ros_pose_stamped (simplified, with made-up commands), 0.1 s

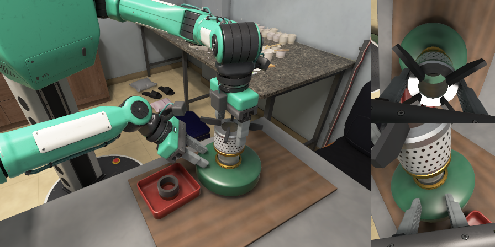R 653 -15 79, 64 40 -66, 54 -84 0, 40. L 710 20 161, 1 1 -100, 86 -51 1, 74. Base. Camera 874 -399 518, -46 66 -60, 84 54 -4
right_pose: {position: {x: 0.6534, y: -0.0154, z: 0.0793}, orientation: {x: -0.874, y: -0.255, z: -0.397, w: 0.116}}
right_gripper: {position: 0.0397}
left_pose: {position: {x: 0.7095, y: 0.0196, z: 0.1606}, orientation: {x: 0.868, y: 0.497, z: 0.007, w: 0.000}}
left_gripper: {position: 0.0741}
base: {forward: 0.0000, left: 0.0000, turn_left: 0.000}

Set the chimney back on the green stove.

right_pose: {position: {x: 0.6534, y: -0.0173, z: 0.0616}, orientation: {x: -0.882, y: -0.255, z: -0.381, w: 0.109}}
left_pose: {position: {x: 0.7115, y: 0.0196, z: 0.1537}, orientation: {x: 0.868, y: 0.497, z: 0.007, w: 0.000}}
left_gripper: {position: 0.0600}
base: {forward: 0.0001, left: 0.0001, turn_left: 0.000}
